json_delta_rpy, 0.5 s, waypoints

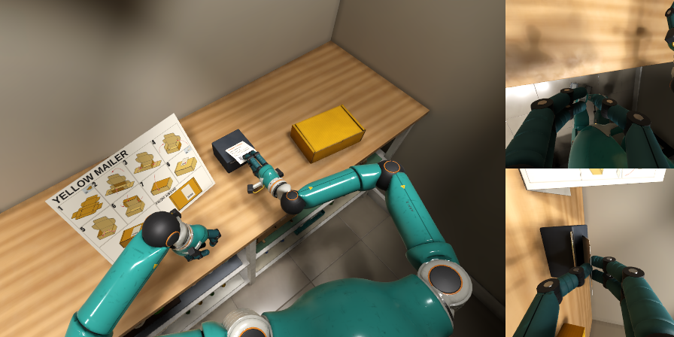R 623 108 115, 91 35 -22, 21 8 98, 0, tips 0 -5 145, 12 8 146, -12 8 146. L 333 285 183, 11 -28 -95, 25 -92 30, 9, tips 0 14 145, 12 -12 146, -12 -12 146. Base. Camera 55 226 976, 52 -12 -85, -23 -97 0

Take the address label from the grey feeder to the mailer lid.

{"right": {"position": {"x": -17.0, "y": -16.7, "z": 68.6}, "rotation": {"roll": -1.4, "pitch": 3.6, "yaw": 0.5}, "thumb": {"thumb_x": 0.0, "thumb_y": 10.6, "thumb_z": -5.9}, "index": {"index_x": 0.0, "index_y": -8.5, "index_z": -3.5}, "middle": {"middle_x": 0.0, "middle_y": -8.7, "middle_z": -4.1}}, "left": {"rotation": {"roll": -0.1, "pitch": 0.0, "yaw": 0.1}, "thumb": {"thumb_x": 0.0, "thumb_y": 0.1, "thumb_z": 0.1}, "index": {"index_x": 0.0, "index_y": -0.3, "index_z": 0.1}, "middle": {"middle_x": 0.0, "middle_y": -0.4, "middle_z": 0.1}}, "base": {"forward": 0.2, "left": -0.1, "turn_left": 0.0}}
